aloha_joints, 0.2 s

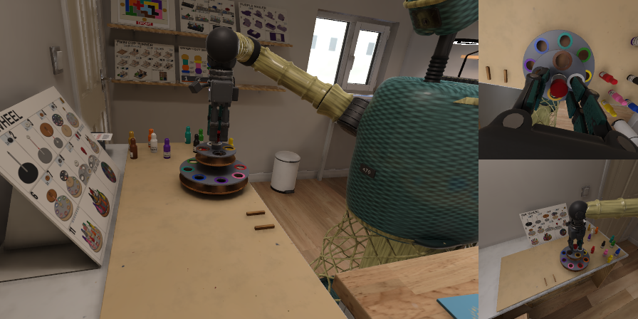R joints 121 43 76 110 -67 -90 -108, 662 -137 1058, 0 0 -100, -15 -99 0, 43. Torso joints 535. Camera 882 577 1282, -36 -86 -38, -93 35 9
[2.104, 0.758, 1.323, 1.924, -1.168, -1.566, -1.876, 0.38, 0.535]

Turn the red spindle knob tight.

[2.061, 0.765, 1.373, 1.925, -1.192, -1.594, -2.318, 0.38, 0.536]
